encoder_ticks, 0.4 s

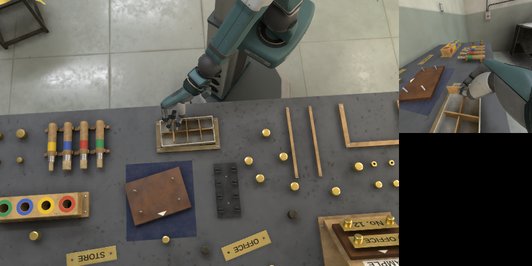R joints 103 8 131 -18 63, -22 -536 68, 41 -64 -66, -85 -53 -1, 0, tips 16 40 124, 17 54 126, 6 44 68. Torso joints 477. Base. Camera 231 -770 1207, -14 23 -96, 83 56 1
3216,2143,3542,1847,2762,0,16,40,124,17,54,126,6,44,68,477,0,0,2048

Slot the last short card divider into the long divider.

3216,2159,3548,1821,2742,0,16,44,123,17,49,124,6,44,68,477,0,0,2048
